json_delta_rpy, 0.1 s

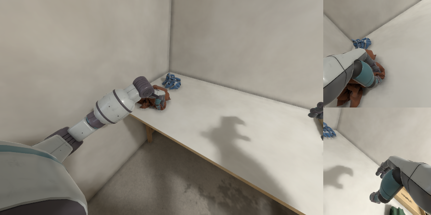R 765 -265 218, 26 7 -96, 93 25 27, 68, tips 21 14 153, 30 103 155, 6 103 155. L 711 401 23, 8 0 -100, -99 -14 -7, 1, tips 21 -44 154, 31 -66 155, 6 -64 153. Base. Head 35 40. Camera 228 48 515, 63 44 -64, 57 -82 0

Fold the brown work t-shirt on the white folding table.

{"left": {"position": {"x": 0.8, "y": 0.6, "z": 2.0}}}
